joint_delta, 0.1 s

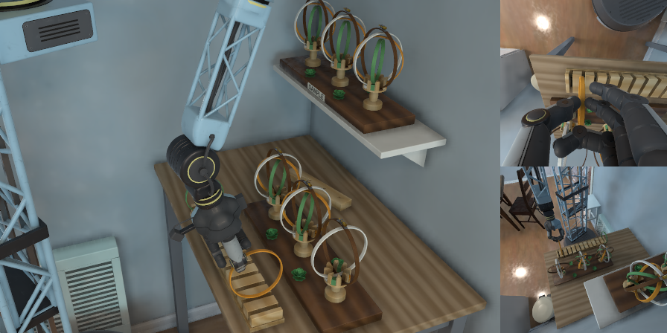R joints 55 75 -18 121 -45 -40 -84, 245 -443 172, 27 -12 -96, 38 92 0, 5, tips 0 -17 176, 30 18 178, 0 11 177, -30 -25 119. Torso joints 945. Base. Camera -367 -1114 949, 60 61 -51, 71 -70 0

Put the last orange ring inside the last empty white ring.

R500500500500499500500495t500506498i500500500m500492497r500500500
